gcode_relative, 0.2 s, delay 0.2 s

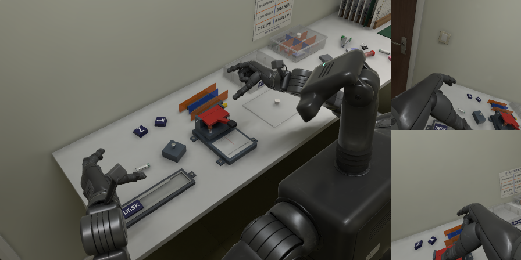R 534 -113 215, 56 63 -54, 82 -52 25, 67, tips 15 -9 124, 15 102 125, 6 43 75, -10 40 66, -22 39 60. L 414 356 269, 42 -76 -50, -90 -41 -15, 96, tips 15 12 123, 24 -105 124, 6 -106 125, -10 -40 67, -22 -39 60. Base. Camera -125 517 869, 59 -42 -69, -61 -79 -5

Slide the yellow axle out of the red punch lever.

T1 G91 G1 X5.9 Y-5.9 Z-10.2 A-10.0 B2.2 C2.8 S40.0
T1 M100 (thumb) 0.1 6.6 0.4
T1 M100 (index) 0.0 -7.6 0.3
T2 G91 G1 X14.7 Y-33.9 Z-10.6 A8.2 B-3.0 C-9.3 S96.0
